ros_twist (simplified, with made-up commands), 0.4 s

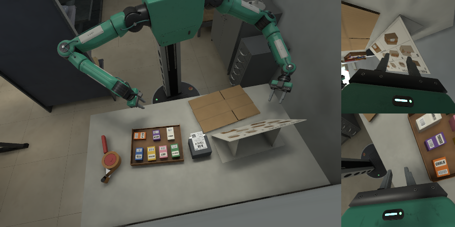R 399 -353 167, 4 41 -91, 88 -44 -16, 35. L 678 436 154, 60 -64 -48, 80 49 35, 50. Base. Camera 1058 -328 1066, -50 11 -86, 33 94 -7

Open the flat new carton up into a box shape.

right_twist: {linear: {x: 0.098, y: 0.242, z: -0.079}, angular: {x: 0.16, y: 0.47, z: -0.86}}
right_gripper: {position: 0.035}
left_twist: {linear: {x: -0.217, y: 0.017, z: -0.087}, angular: {x: 0.62, y: 0.71, z: -0.73}}
left_gripper: {position: 0.050}
cmd_vel: {linear: {x: 0.000, y: 0.000}, angular: {z: 0.000}}
